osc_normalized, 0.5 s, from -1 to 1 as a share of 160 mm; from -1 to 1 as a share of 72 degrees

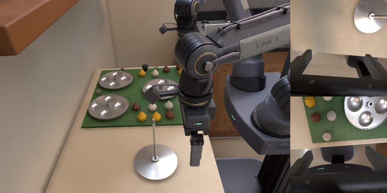R 374 -52 224, 0 0 -100, 0 -100 0, 110. L 419 404 254, 0 0 -100, 0 -100 0, 110. Base. Camera 496 783 659, 5 -81 -58, -100 -2 -6

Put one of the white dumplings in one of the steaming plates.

[-0.036, 0.111, -0.290, 0.007, -0.099, 0.064, -0.16, -0.039, -0.041, 0.030, -0.036, -0.091, -0.111, -1.00, 0.000, 0.000, 0.000]
